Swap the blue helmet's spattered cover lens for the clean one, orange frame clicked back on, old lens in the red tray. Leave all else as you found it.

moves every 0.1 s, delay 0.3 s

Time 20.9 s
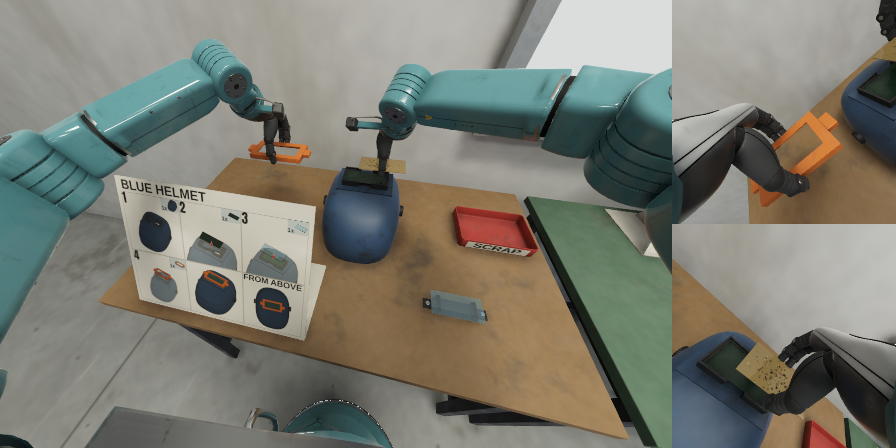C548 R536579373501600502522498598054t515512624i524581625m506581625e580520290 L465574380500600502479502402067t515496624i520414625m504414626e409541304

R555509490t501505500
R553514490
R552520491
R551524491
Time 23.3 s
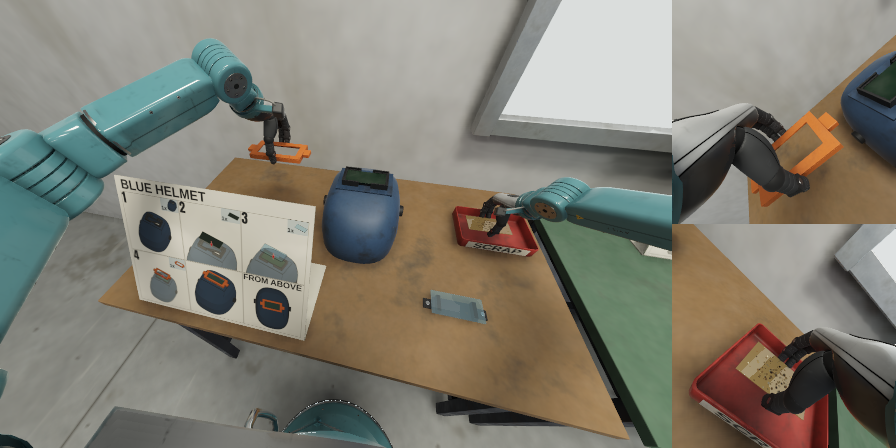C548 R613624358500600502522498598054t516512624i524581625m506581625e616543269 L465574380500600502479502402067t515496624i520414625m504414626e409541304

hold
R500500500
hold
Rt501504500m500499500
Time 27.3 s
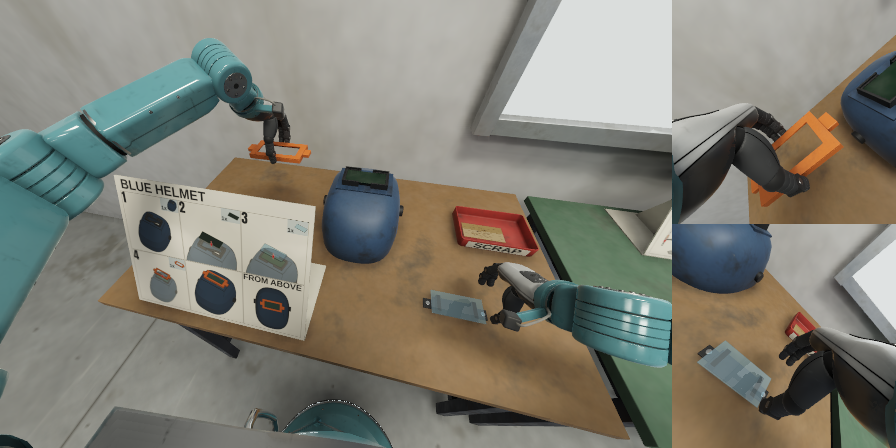C548 R581612297501600502523498597066t515506624i524587625m506587625e633540234 L465573380500600502479502402067t515496624i520414625m504414626e409541304

R475521507
R480523505 Li501504500m500504499
R489521502
R496516500500500501500e497513503
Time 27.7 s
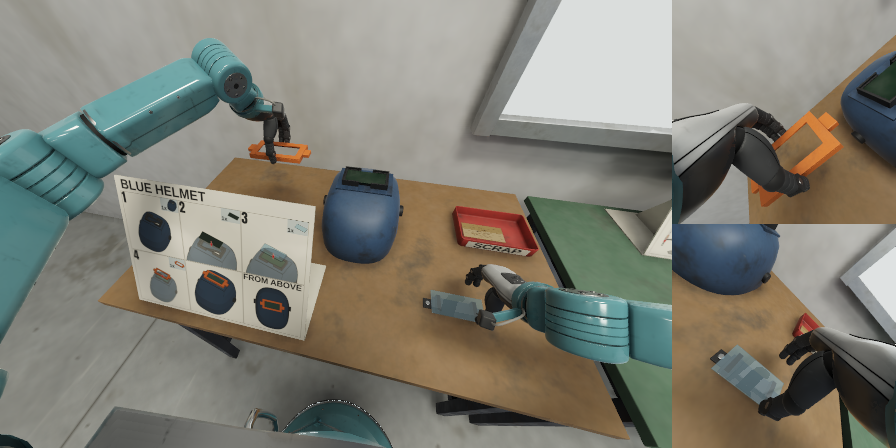C548 R573618299501600502523498597070t515504624i524589625m506589625e629542247 L465573380500600502479502402067t515496624i520414625m504414626e409541304

R499511500e500514495
Re501508495
hold
R500500501
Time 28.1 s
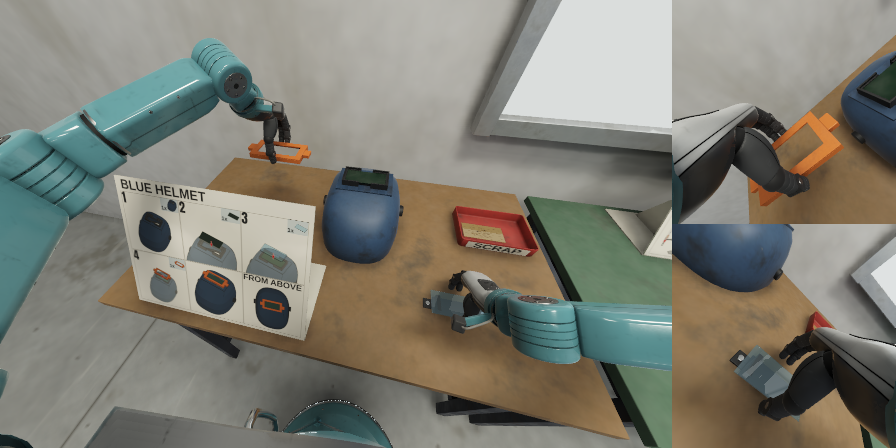C548 R570625300500600502523498597070t515504624i524589625m506589625e627547251 L465573380500600502479502402067t515496624i521414625m504414625e409541304

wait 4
Rt500504500i500497500m500497500
Rt500506500i500492500m500495500
Ri500495500m500495500
Rt500505500i500495500m500495500
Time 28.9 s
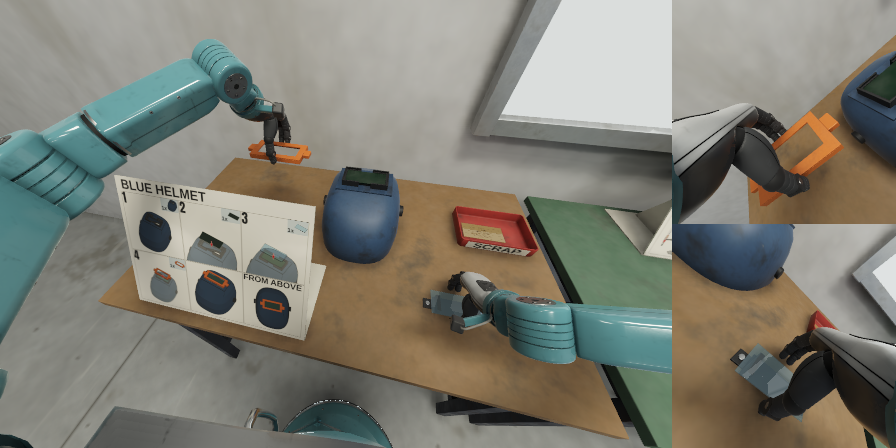C548 R570626300500600502523498597069t515505624i524589625m506589625e627549250 L465574380500600502479502402067t515496624i521414625m504414625e409541304

Rt500505500i500496500m500495500
Rt500502500i500499500m500499500
Rt500505500i499498500m500498500
Rm500499500
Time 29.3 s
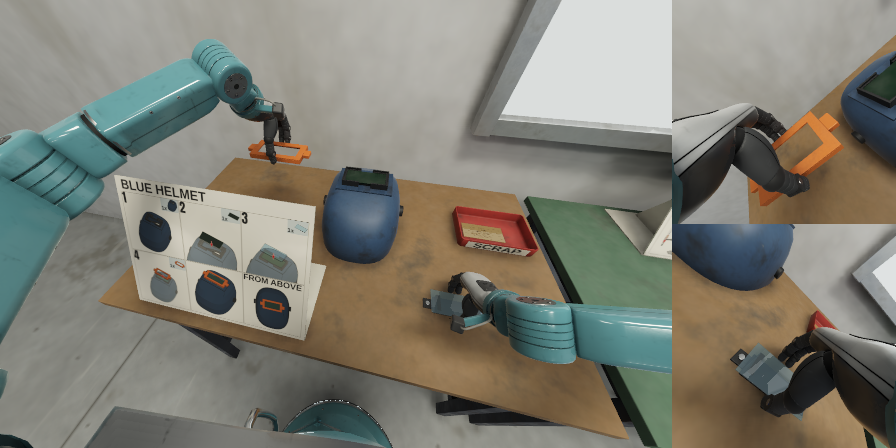C548 R570626300500600502523498597055t516511624i524582625m506582625e627549250 L465574380500600502479502402067t515496624i521414625m504414625e409541304

Rt500505500i500497500m500498500
Rt500505500i500496500m500497500
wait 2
R500498499
R500497499
R500495499
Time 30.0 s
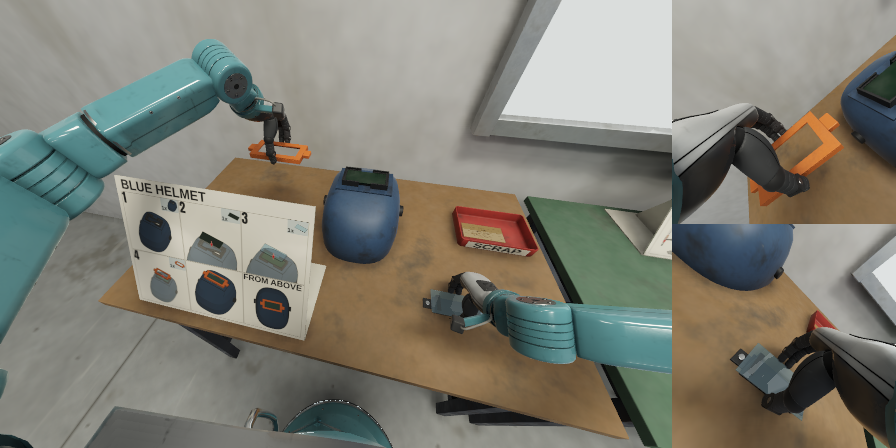C548 R570626300500600502523498597054t515512625i524581626m506581626e627549250 L465574380500600502479502402067t515496624i521414625m504414625e409541304

R500492500
R500489500
R500487500 Lt501491501i499505500
R500487500
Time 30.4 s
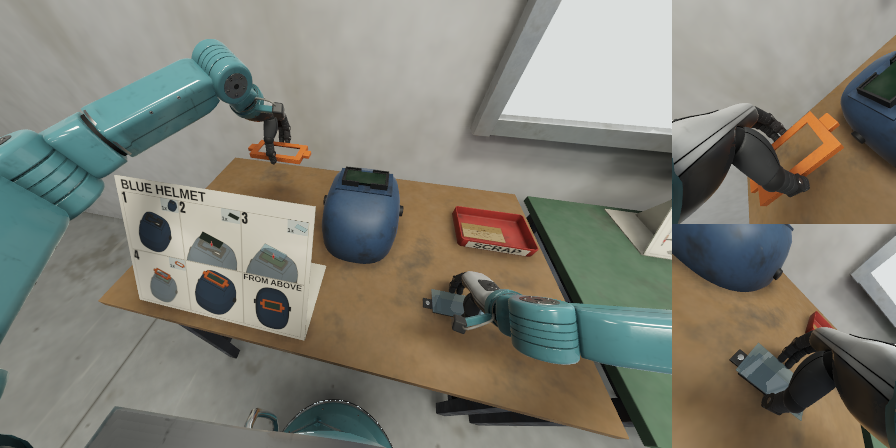C548 R570624300500600502523498597054t515512625i524581626m506581626e628548250 L465574380500600502479502402067t515496624i521414625m504414625e409541304

R500491500
hold
hold
hold
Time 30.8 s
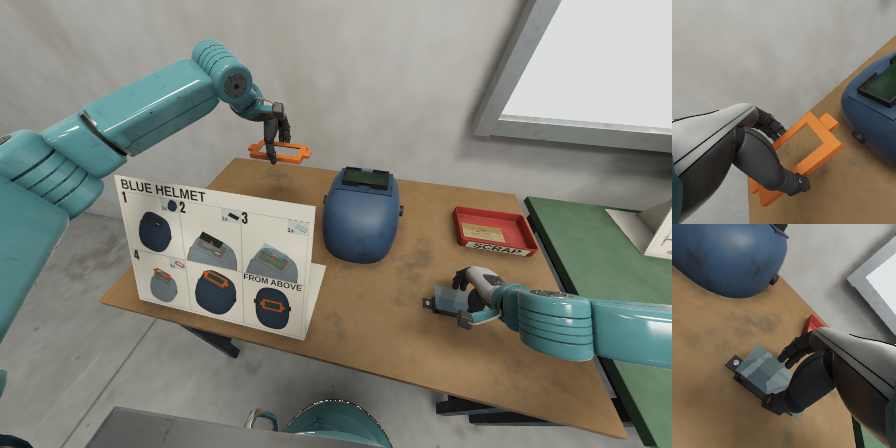C548 R570619300500600502523498597054t515512625i524581626m506581626e628546248 L465574380500600502479502402067t516496625i521414625m504414625e409541304

R497493507
R493484514
R488474522
R484468529
R482465532
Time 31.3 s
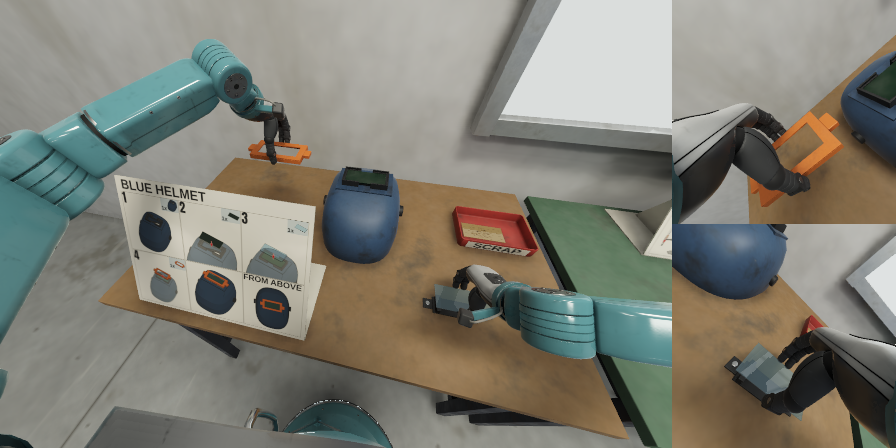C548 R569617302500600502523498597054t515512625i524581626m506581626e628545251 L465574380500600502479502402067t516496625i521414625m504414625e409541304

R482464533
R482464534501499499500
R482465535
R481467535
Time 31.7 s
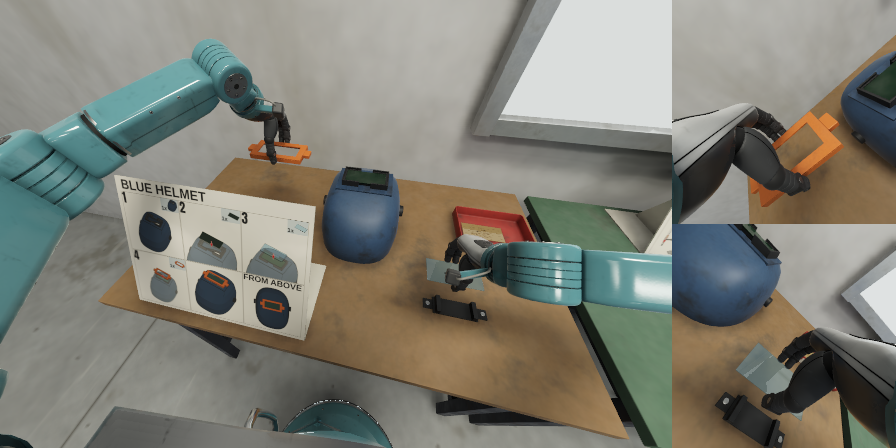C548 R563603314500600502523498597054t515512625i524581626m506581626e622538261 L465574380500600502479502402067t516496625i521414625m504414625e409541304

R480469536 Lt499491500
R480470537e475482523
R479472538
R478475540
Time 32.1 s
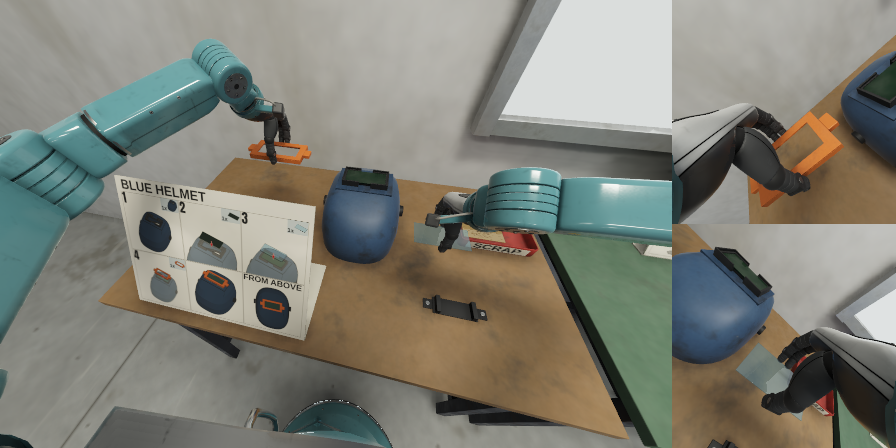C548 R556591327501600502523498597054t515512625i524581626m506581626e616533270 L465574380500600502479502402067t516496625i521414625m504414625e409541304

R478479541501499500500
R477484543
R477490544
R476497544
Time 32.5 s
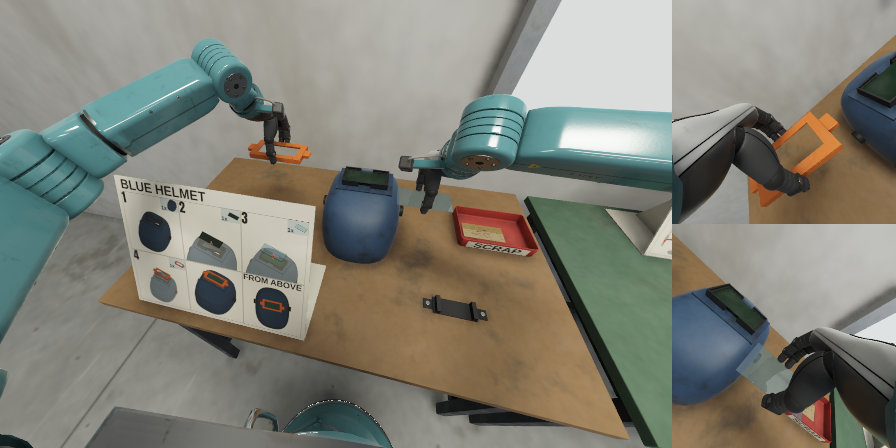C548 R546577345501600502522498597054t515512625i524581626m506581626e601525282 L465573380500600502479502402067t515496625i521414625m504414625e409541304

R477502542
R482505534
R489506524501499500500
R495504512
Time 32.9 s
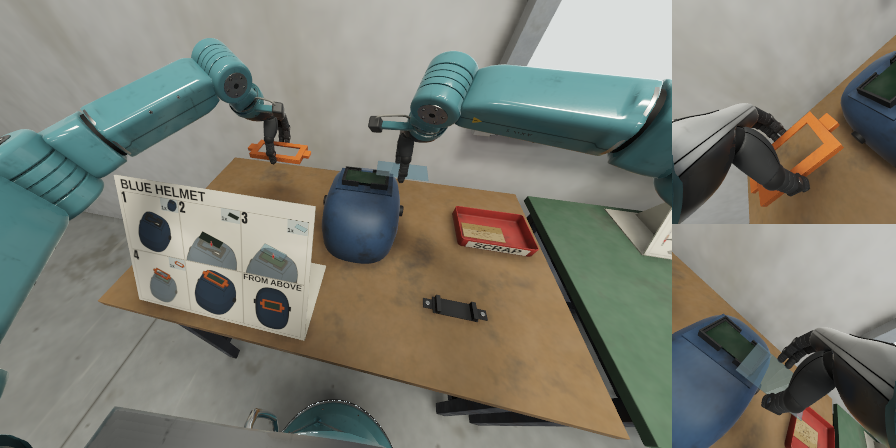C548 R537574362501600502522498598054t515512625i524581626m506581626e588525289 L465573380500600502479502402067t515496625i521414625m504414625e409541304

hold
hold
hold
hold
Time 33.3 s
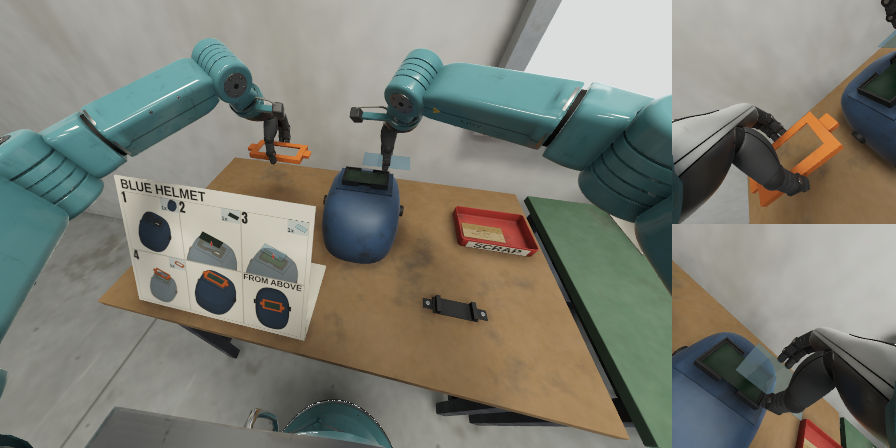C548 R532575372501600502521498598054t515512625i524581626m506581626e576528293 L465573380500600502479502402067t515496625i521414625m504414625e409541304

hold
hold
R493505502502501500500
R485510505503501500500
R476517507505501500500
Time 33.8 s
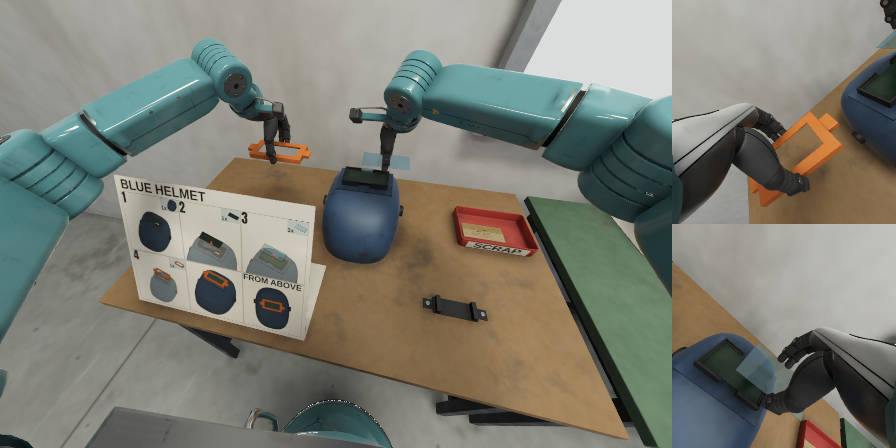C548 R532575372501600503521497598054t515512625i524581626m506581626e576528293 L465573380500600502479502402067t515496625i521414625m504414625e409541304

R473521508506501500500
R480521505505500500500
R490518503503500500500
R496513501t501506499
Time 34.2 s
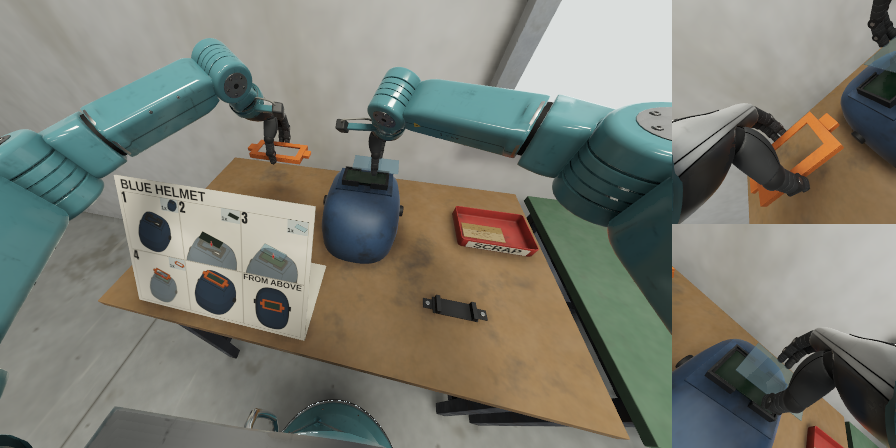C548 R524581375501600508522492597054t515512625i524581626m506581626e572530294 L465573380500600502479502402067t515496625i521414625m504414625e409541304

R499509500
R502505499
R504502499
R503500500500500498500
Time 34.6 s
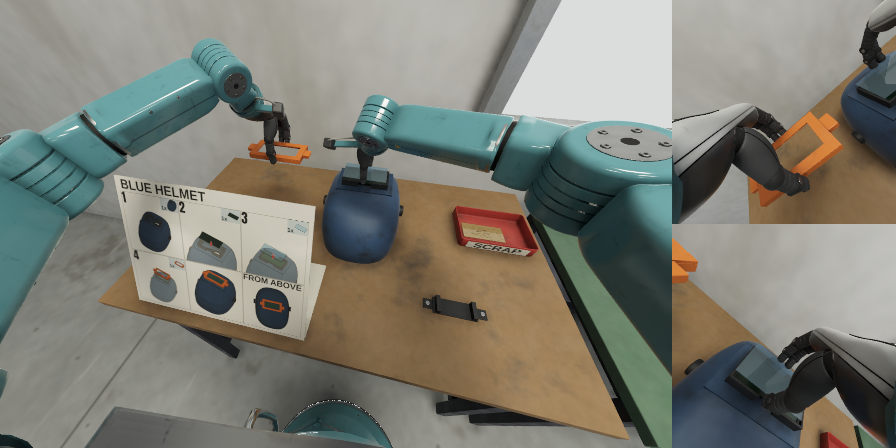C548 R520588376501599512523489597054t516512624i524581626m506581626e567535295 L465573380500600502479502402067t515496625i521414625m504414625e409541304

R500501500499500496500
R499501498
R499501497499501499500
R500502499495501501500
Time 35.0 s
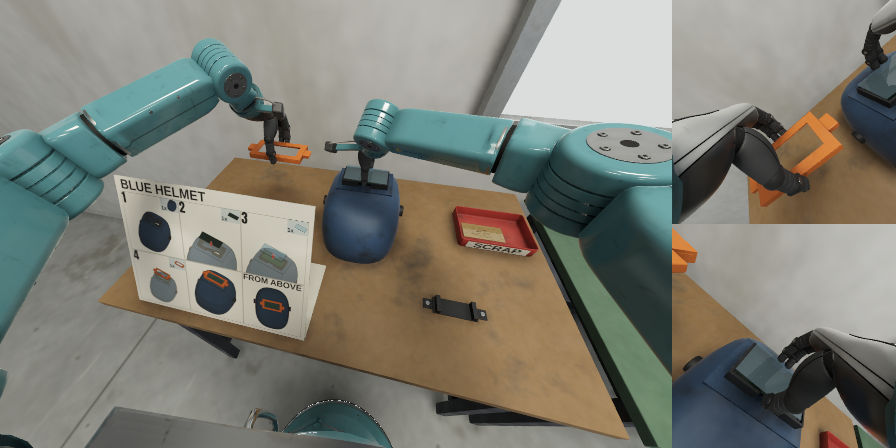C548 R521588376503599511522488597054t516512624i524581626m506581626e567535295 L465573380500600502479502402067t515496625i521414625m504414625e409541304

R499503502490500502500
R499503502492500502500
R500501501
hold
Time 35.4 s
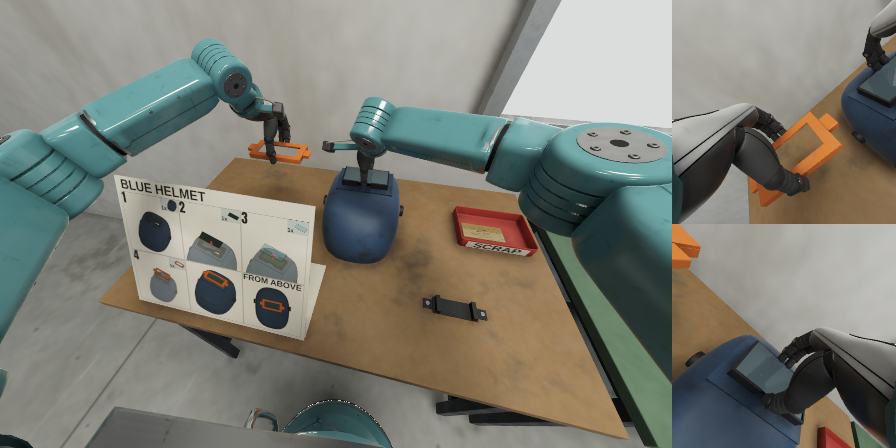C548 R521590375503600503523496597054t516512624i524581626m506581626e563535296 L465573380500600502479502402067t515496625i521414625m504414625e409541304

hold
hold
Rt500503500i500499500m500499500
Rt500501500i500501500m500500501
Rt500499500m500501500
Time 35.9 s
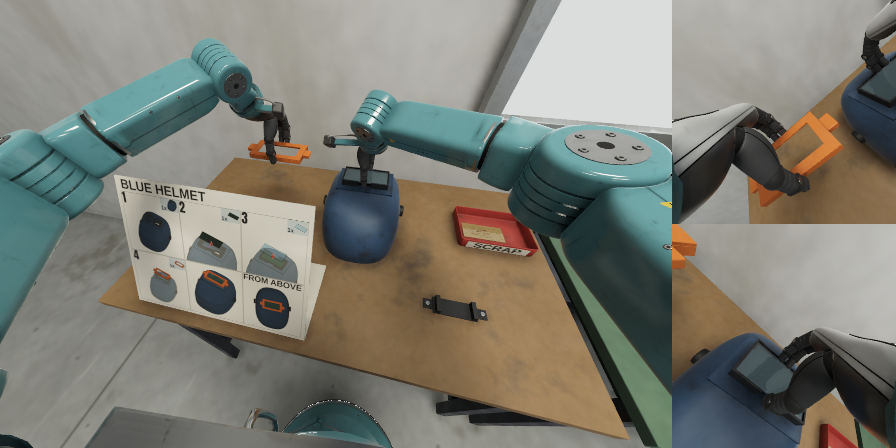C548 R521590376502600501523499597055t516512624i524581626m506582626e562536296 L465573380500600502479502402067t515496625i521414625m504414625e409541304

Rt500498500i500502500m500502500
Rt500498500i500502500m500503499
Rt500497500i500503500m500503500
Rt500494500i500506500m500506500
Rm500505500
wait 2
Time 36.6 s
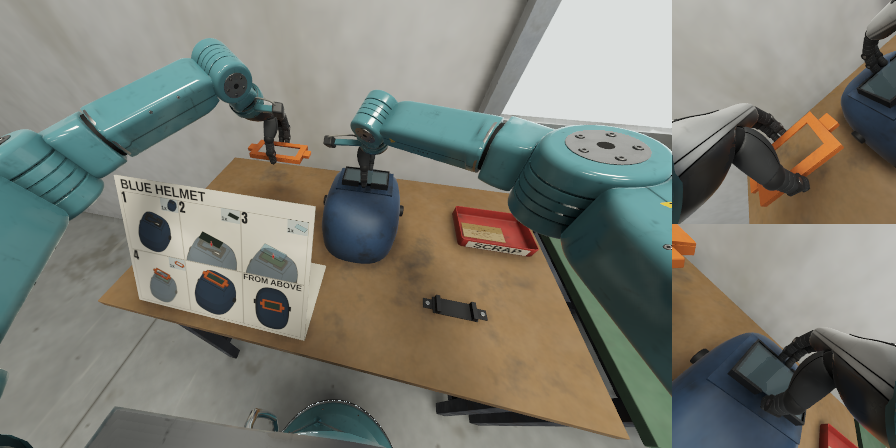C548 R521590376502600501523499597060t515509624i524584626m506585626e562536296 L465573380500600502479502402067t515496625i521414625m504414625e409541304

R500496500 L506500500
R500488500 L515501499
R504479499 L526501499
R511471497 L535502499
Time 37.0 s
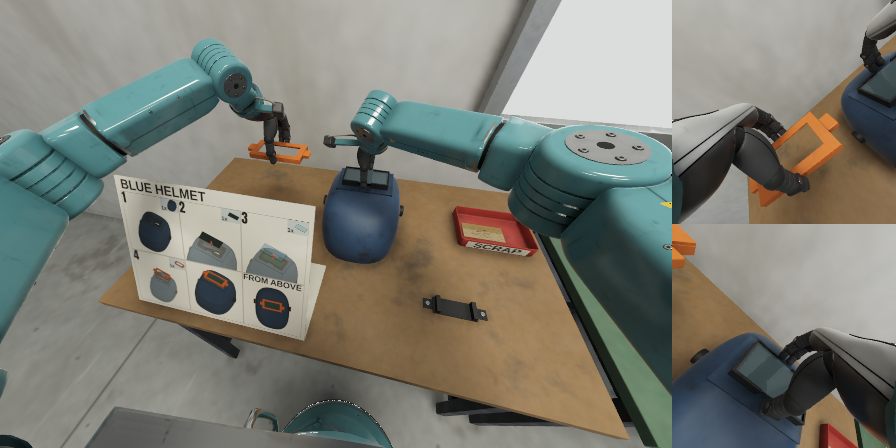C548 R521590376502600501523499597069t515505624i524589626m507589626e562535296 L465573380500600502479502402067t515496625i521414625m504414625e409541304

R524473492 L541502498e528496509
R540483485 L542502498
R551492481500499501500 L542502498
R554496481 L542503498
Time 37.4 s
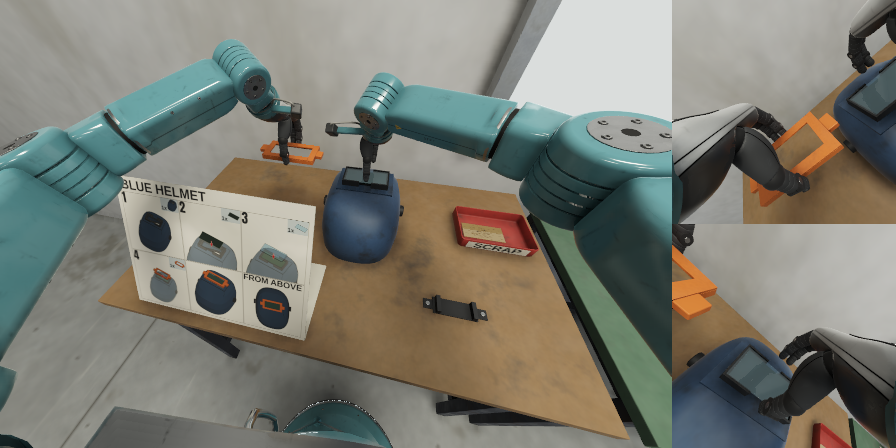C548 R524580375502600501523498597070t515504624i524589626m507589626e569529295 L477574379500600502479502402067t515496625i521414625m504414625e419540308

R553495481 L542502499
R552495480 L541502498
R553495480500500501500 L536502498
R553495481 L529502499
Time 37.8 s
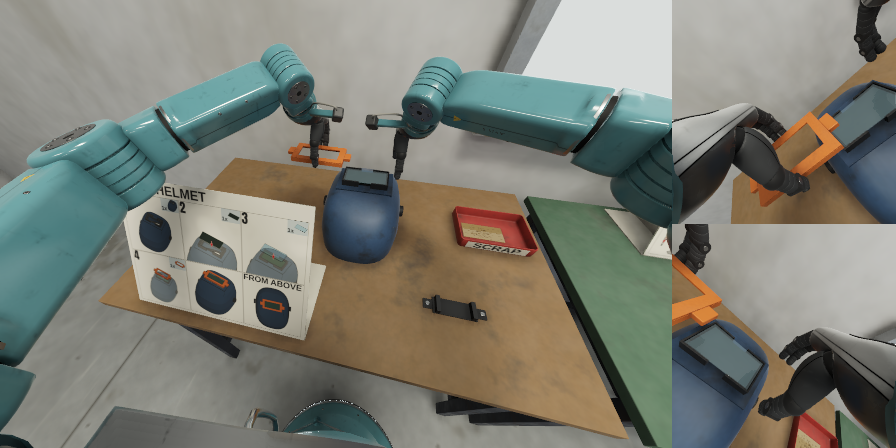C548 R545577367501600502522498598070t515504624i524589626m507589626e592527287 L495575379500600502479502402067t515496625i521414625m504414625e433540310

R545496484 L519501499
R534497488
R521498492
L499500501
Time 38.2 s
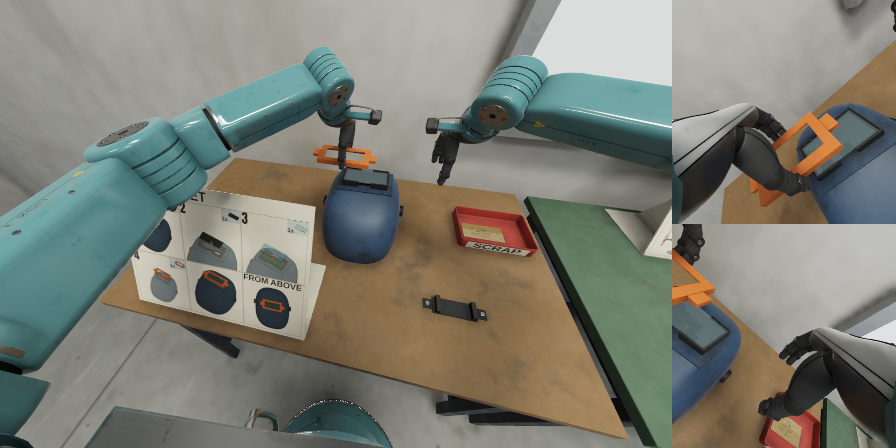C548 R567574359500600503522497597070t515504624i524589626m506589626e609527275 L509576378500600502479502402067t515496625i521414625m504414625e445540311

hold
hold
hold
hold
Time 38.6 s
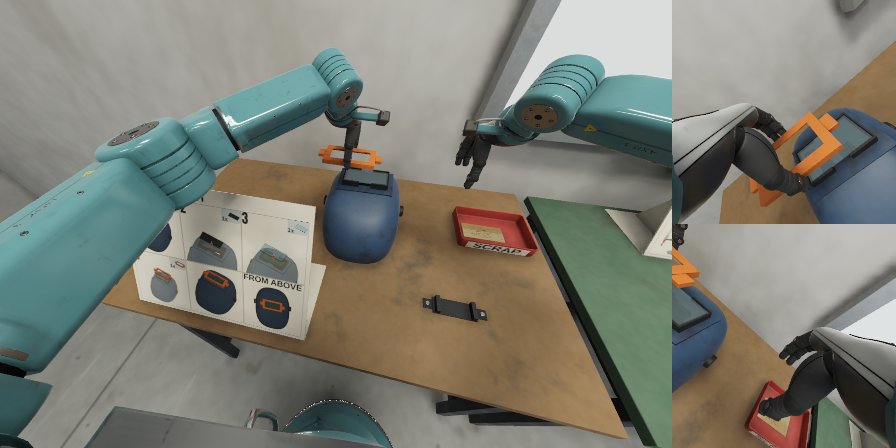C548 R574574356500600502522498598070t515504624i524589626m506589626e613527272 L510576378500600502479502402067t515496625i521414625m504414625e445540311

L508503498502500500500e503499500
L516507495504500500500e507501500
R501500500 L525512492507500501500e513506499
L529516491508500501500e515509497
L522518494
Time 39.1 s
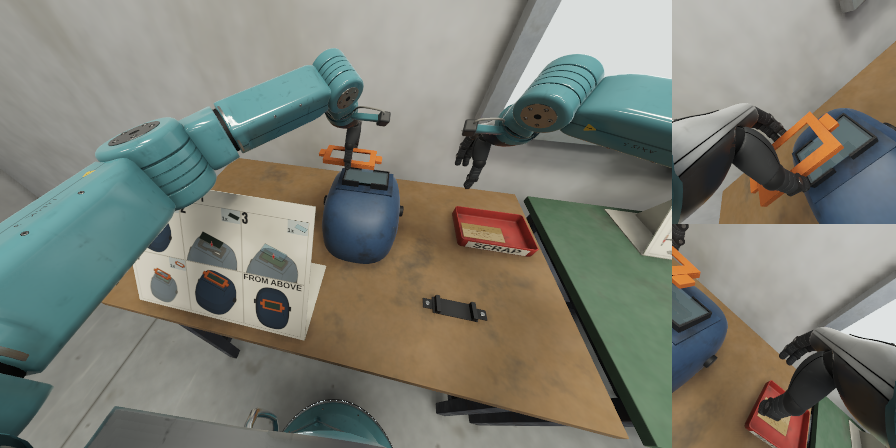C548 R574574356501600502522498597070t515504624i524589626m506589626e613527272 L512577377500600504479504402067t515496625i521414625m504414625e447539310

L511517497503500500500
L503513499
L501508500
L500505500
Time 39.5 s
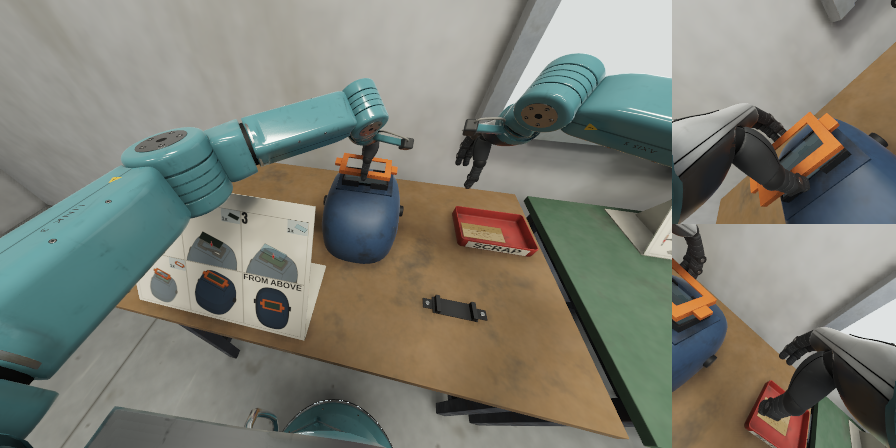C548 R574574356500600502522498597070t515504624i524589626m506589626e613527272 L521583375499599512479512403067t515496625i521414625m504414625e451542310

L500503500
L498502502
L497501504499500500500
L497502504496500499500
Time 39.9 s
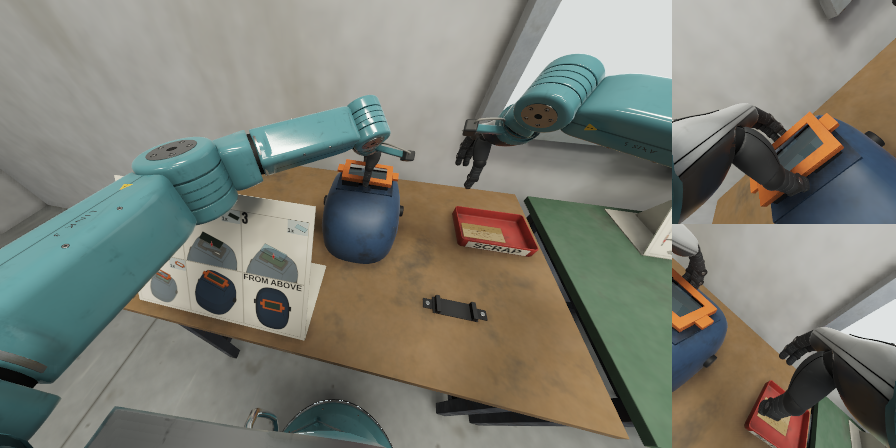C548 R574574356501600502522498597070t515504624i524589626m506589626e613527272 L522587375499599513479513403067t515496625i521414625m504414625e452545309

L499504503493501498500
L500505502492501498500
L500505500493500498500
hold
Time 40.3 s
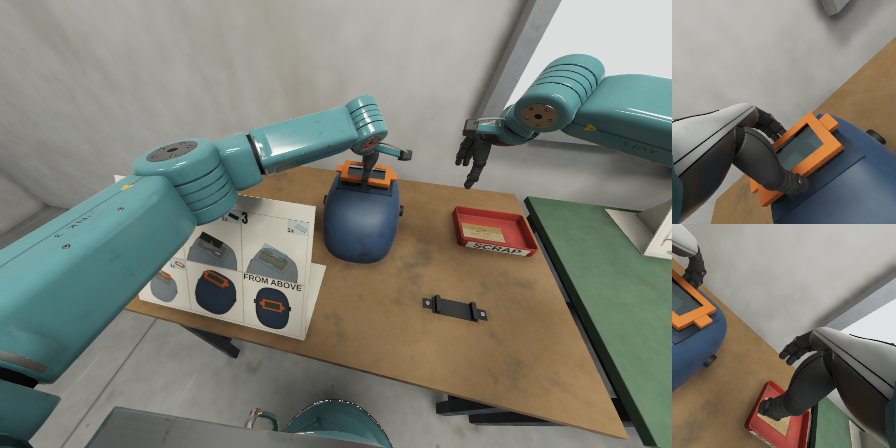C548 R574574356501600502522498597070t515504624i524589626m506589626e613527272 L521588376500600510479509403067t515496625i521414625m504414625e453545309

L500501500
hold
hold
L500501500t501480499i500511500m500507500
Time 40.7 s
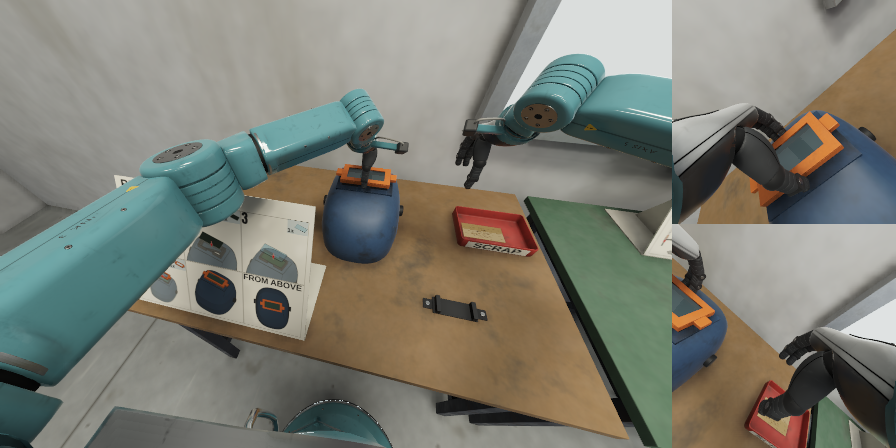C548 R574574356501600502522498597070t515504624i524589626m506589626e613527272 L521590376502600502478502402067t515496625i521414625m504414625e454545309

L500502500t503465495i500521498m500512499
L500503500t504452489i500530495m500517497
L500504500
L500508500i499530494
L500512500499500500500
L500516500
L500520500
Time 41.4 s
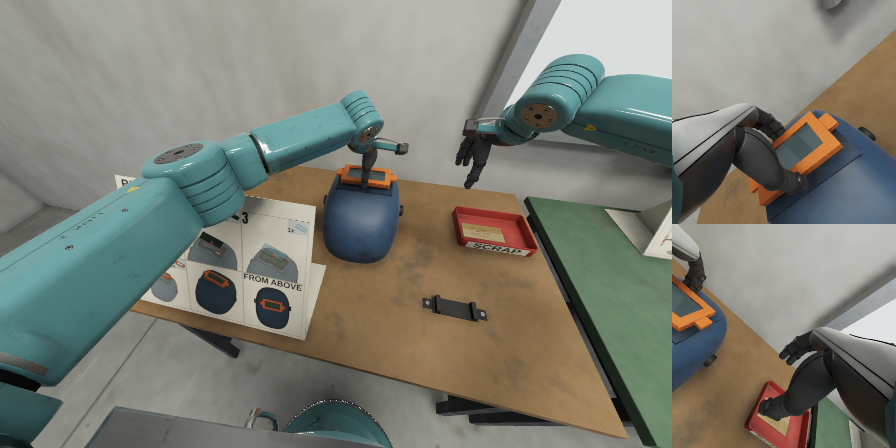C548 R574574356501600502522498597070t515504624i524589626m506589626e613527272 L521590376503600502478503402064t515494625i521415625m504414625e455546309

hold
L500517500
L500509500
L500501500
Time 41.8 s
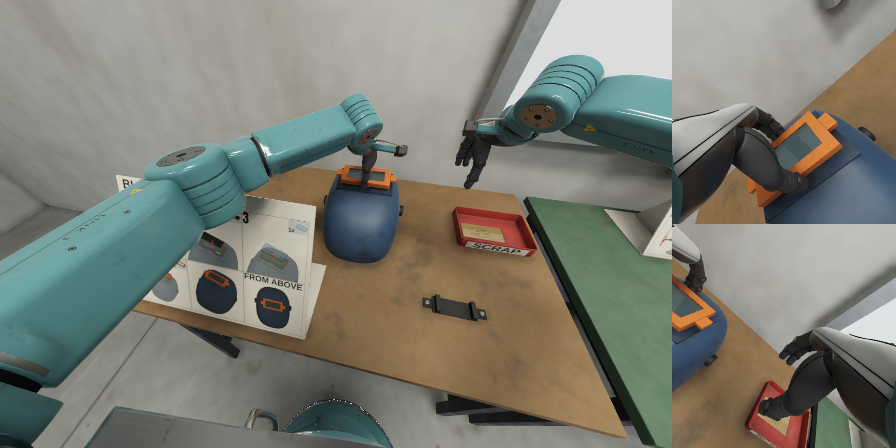C547 R574574356501600502522498597070t515504624i524589626m506589626e613528273 L522591377503600503478503402064t515494624i520416625m503415625e455547309

L500497500
L500494499
L500494499
hold
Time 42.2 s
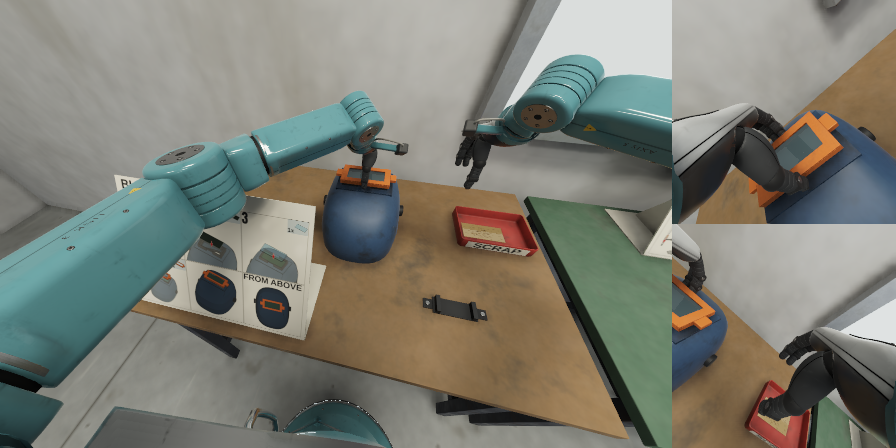C548 R574574356501600502522498598070t515504624i524589626m506589626e613527272 L521590376502600501478502402064t515495625i520416625m503415625e455546309

hold
hold
hold
L500500500t502457492i500526496m501514498
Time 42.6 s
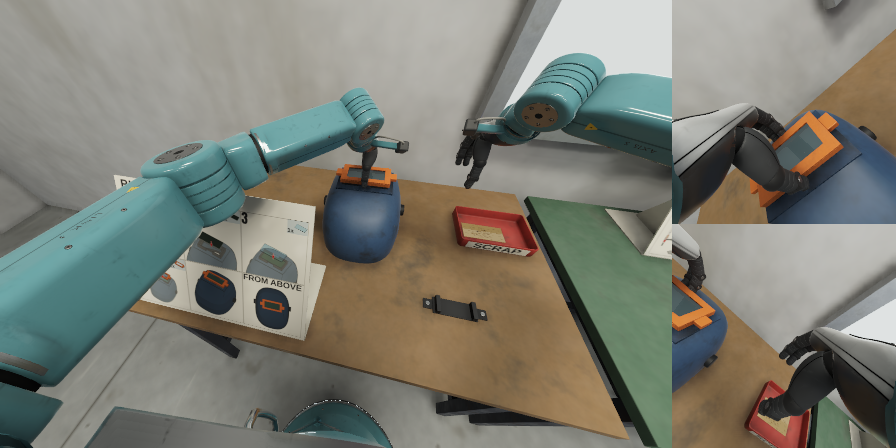C548 R574573356500600502522498598070t515504624i524589626m507589626e613527272 L521589376502600501478502402064t515495625i520416625m503415625e455545309

L500503500t501480499i500512499m500507499
L500503500t500501500i499500500m499500500
L500499500i500499500m500499500
L499488500t500501500i500498500m500498500
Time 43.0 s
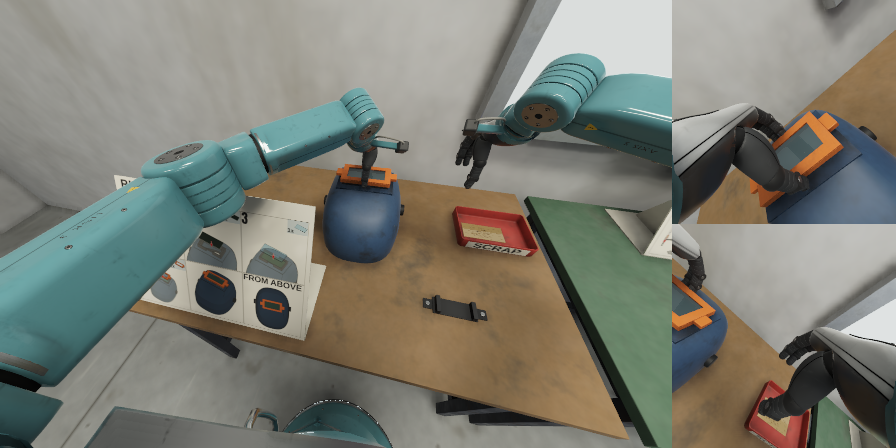C548 R574574356501600502522498597070t515504624i524589626m506589626e613527272 L521590376503600501478502402065t515495625i521416625m504415625e455546309

L497475499t500501500i500498500m500498500e497484502
L489463498t500502500i500496500m500496500
L478458496499500501500t500506500i500491500m500491500
L468459495t500510499i501487500m501487500
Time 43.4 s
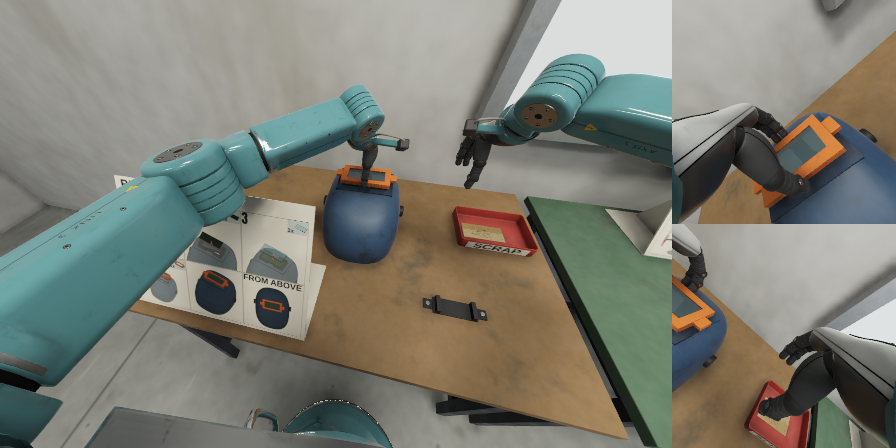C548 R574574356501600502522498597070t515504624i524589626m506589626e613527272 L521587376503600501478502402069t515498624i520414625m503413625e455545309

L463463495499500502500t500508500
L468472495t500504500
L478480496499500501500
L489490498t500499500
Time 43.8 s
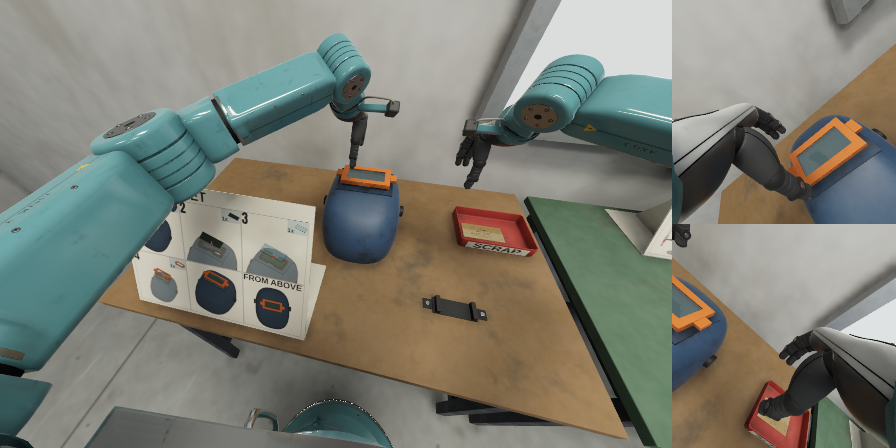C548 R574574356500600502522498598070t515504624i524589626m506589626e613527272 L511570374502600501478501402090t515506624i521401625m504402625e446537311

L496497500
hold
hold
hold
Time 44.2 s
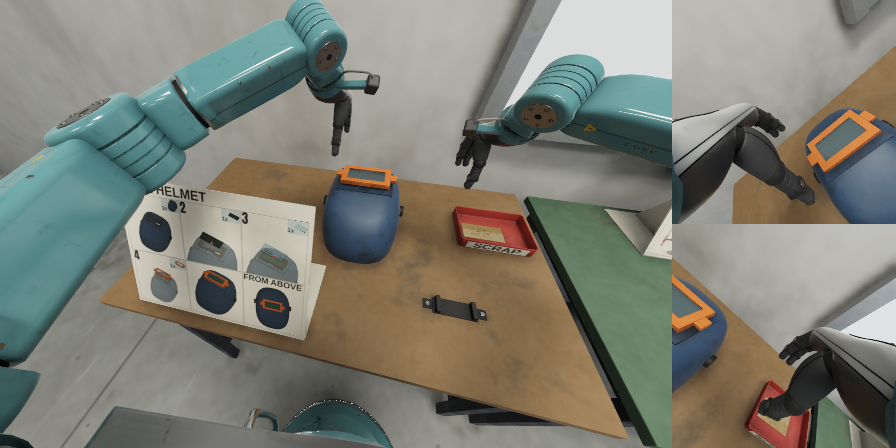C548 R574574356500600502522498598070t515504624i524589626m506589626e613527272 L503563373500600500478500402094t515508624i521399625m504399625e438533311

hold
hold
hold
hold
